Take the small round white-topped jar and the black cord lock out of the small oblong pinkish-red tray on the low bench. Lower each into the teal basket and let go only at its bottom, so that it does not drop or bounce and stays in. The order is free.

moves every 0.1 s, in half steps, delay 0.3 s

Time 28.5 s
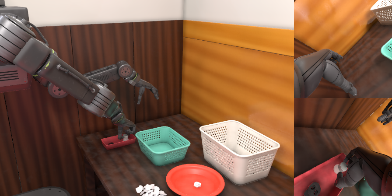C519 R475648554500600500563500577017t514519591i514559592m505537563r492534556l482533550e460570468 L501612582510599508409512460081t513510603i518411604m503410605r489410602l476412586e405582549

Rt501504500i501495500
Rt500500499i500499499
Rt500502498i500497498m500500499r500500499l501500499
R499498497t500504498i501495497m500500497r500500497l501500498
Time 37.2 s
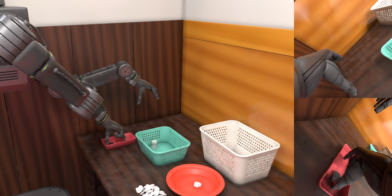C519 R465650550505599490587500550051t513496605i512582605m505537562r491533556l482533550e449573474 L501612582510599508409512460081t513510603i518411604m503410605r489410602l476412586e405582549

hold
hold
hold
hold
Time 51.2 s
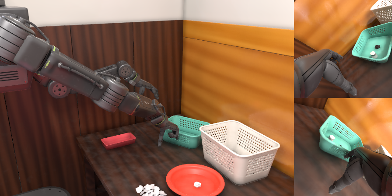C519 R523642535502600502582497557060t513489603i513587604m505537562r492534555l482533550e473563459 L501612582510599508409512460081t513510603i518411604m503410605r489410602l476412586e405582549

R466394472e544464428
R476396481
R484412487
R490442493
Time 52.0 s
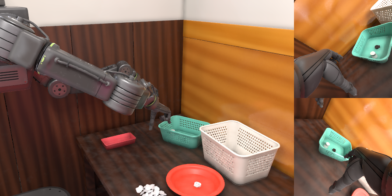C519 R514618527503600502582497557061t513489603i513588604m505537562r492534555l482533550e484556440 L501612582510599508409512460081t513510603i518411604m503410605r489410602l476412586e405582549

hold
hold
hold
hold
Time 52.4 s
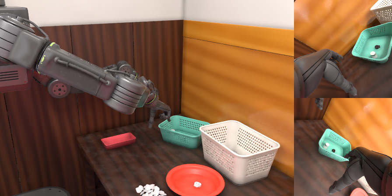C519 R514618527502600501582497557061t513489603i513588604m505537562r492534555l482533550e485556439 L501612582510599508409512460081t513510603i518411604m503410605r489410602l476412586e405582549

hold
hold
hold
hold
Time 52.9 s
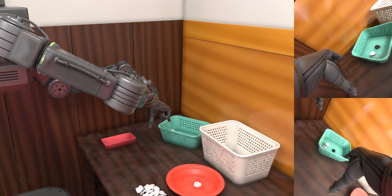C519 R514618527502600501582497557061t513489603i513588604m505537562r492534555l482533550e485556439 L501612582510599508409512460081t513510603i518411604m503410605r489410602l476412586e405582549

hold
hold
hold
hold
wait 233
done
